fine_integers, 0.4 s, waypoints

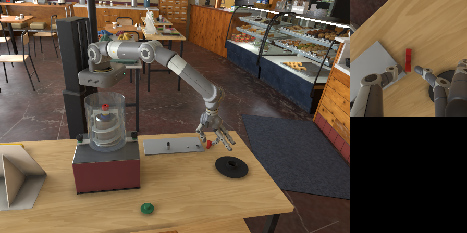R 778 -224 54, 4 9 -99, 96 -27 1, 29, tips 0 -27 176, 30 122 159, 0 25 178, -30 124 157. Base. Camera 800 -1384 787, -16 87 -47, 97 21 6
77845,-22427,5415,-24626,-18618,-1378,2899,0,-2725,17553,3034,12229,15919,0,2504,17788,-3034,12448,15712,0,0,0

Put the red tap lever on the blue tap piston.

77807,-22413,5365,-24635,-18618,-1392,2270,0,-2325,17553,3034,12507,15661,0,2004,17788,-3034,12471,15701,-6,-3,3
